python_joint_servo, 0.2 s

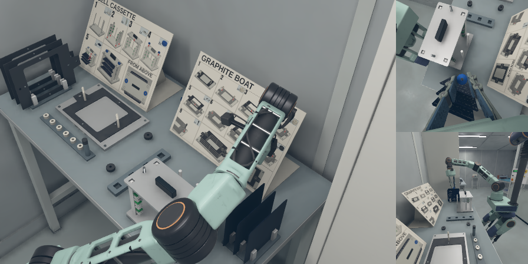R joints 48 53 83 72 -37 100 -107, 528 -24 218, -18 21 -96, 74 67 1, 29. Torso joints 324. Base. Camera -15 -565 1135, 44 56 -70, 79 -61 1
arm.servo_j([0.839, 0.925, 1.447, 1.248, -0.649, 1.751, -1.870])
arm.gripper.move(0.029)
torso.move(0.324)
base.move(0.000, 0.000, 0.000)

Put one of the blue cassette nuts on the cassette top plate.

arm.servo_j([0.937, 0.913, 1.569, 1.449, -0.650, 1.789, -2.055])
arm.gripper.move(0.000)
